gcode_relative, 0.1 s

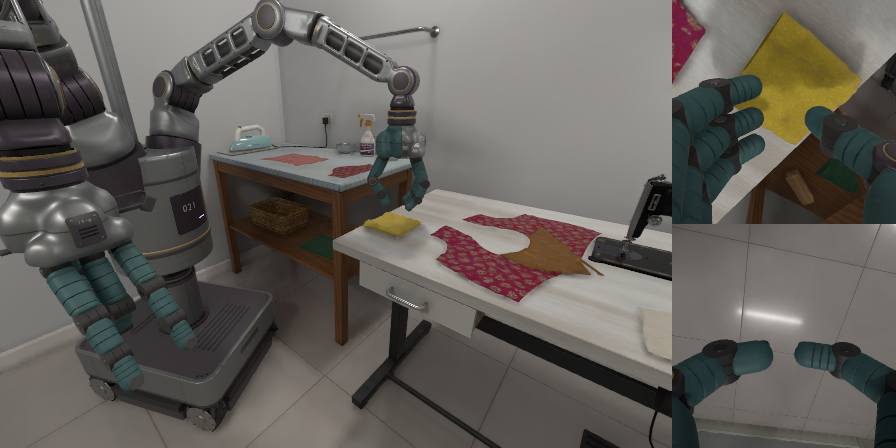R 478 -567 181, 0 -1 -100, 96 -28 0, 20, tips 0 -26 208, 37 164 206, 0 23 211, -37 164 206. L 879 120 197, 0 0 -100, -98 -19 0, 44, tips 0 38 232, 37 -35 234, 0 -35 234, -37 -35 235. Camera 943 -834 514, -25 88 -39, 96 27 -2

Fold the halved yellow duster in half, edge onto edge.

T1 G91 G1 X0.0 Y0.0 Z0.0 A0.0 B0.0 C0.0 S20.8
T2 G91 G1 X-0.1 Y-1.3 Z-3.9 A0.1 B0.0 C-5.5 S44.1
